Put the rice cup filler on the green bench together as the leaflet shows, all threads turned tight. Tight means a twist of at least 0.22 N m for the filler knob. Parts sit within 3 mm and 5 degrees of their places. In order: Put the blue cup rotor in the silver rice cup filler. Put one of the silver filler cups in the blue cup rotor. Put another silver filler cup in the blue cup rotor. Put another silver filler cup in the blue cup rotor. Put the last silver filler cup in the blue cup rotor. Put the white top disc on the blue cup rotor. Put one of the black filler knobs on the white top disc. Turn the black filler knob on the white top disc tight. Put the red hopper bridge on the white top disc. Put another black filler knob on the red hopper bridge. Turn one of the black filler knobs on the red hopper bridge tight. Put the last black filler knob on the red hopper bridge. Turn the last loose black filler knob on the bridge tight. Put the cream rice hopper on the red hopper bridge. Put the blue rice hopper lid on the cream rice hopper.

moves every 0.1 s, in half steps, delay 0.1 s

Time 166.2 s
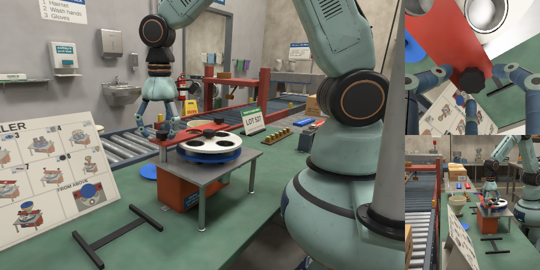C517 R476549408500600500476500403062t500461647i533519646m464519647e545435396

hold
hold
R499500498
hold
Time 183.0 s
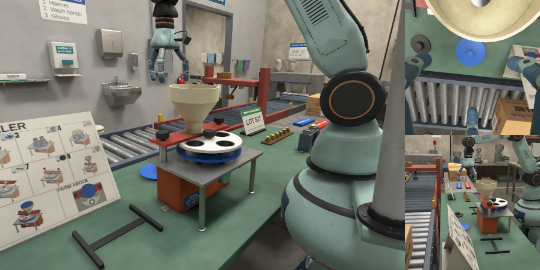C517 R472517456501600499410500456106t500433647i550529647m450529647e546438410

R465592533501486502500t500509500i490494500m510494500
R472596524501486502500t500509500i490494500m510494500
R479602518503488501500t500510500i491495500m510495500
R484602514503488501500t500510500i496497500m504498500
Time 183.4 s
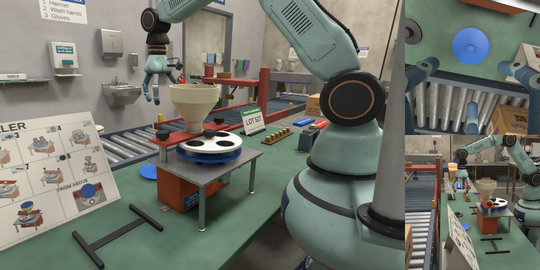C517 R465537463501600499415500448082t500444647i539522647m461522647e535447417

R488602508501488502500t500509500i496498500m504498500
R492602507501488502500t500511500
R494604506501488502500t500501499i497498499m503498499
R495604504501488502500t500506499i490494498m510494498
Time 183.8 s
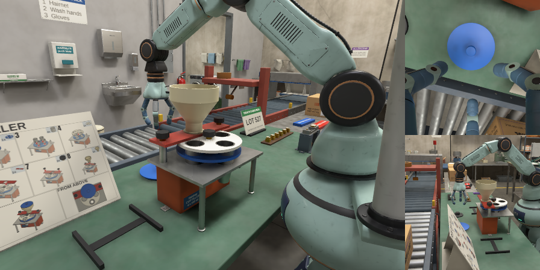C517 R463560465500600500420500440067t500456647i534520647m466520647e528456422

R495602504501488502500t500502500i498499500m502499500
R496590501500490500500t500510499i492496498m508495498
R498578501500494500500t500503500i505503501m495503501
R500562500501496502500
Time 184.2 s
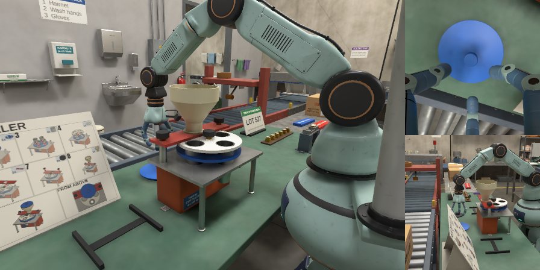C517 R462581465501600499425500434053t500461646i528516645m472516645e521466426

R502542499501496502500
R502524499
hold
hold
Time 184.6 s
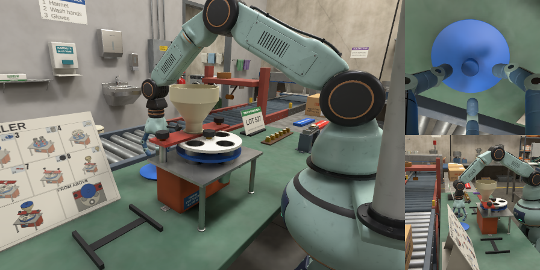C517 R462589465500600500426500433062t500461646i534520647m466519647e518471428

R500500500
hold
R501504502t500504500i496497500m504497500
R503512503
R506520504t500504500i496497500m504498500
R508528504t500504500i496498500m504498500
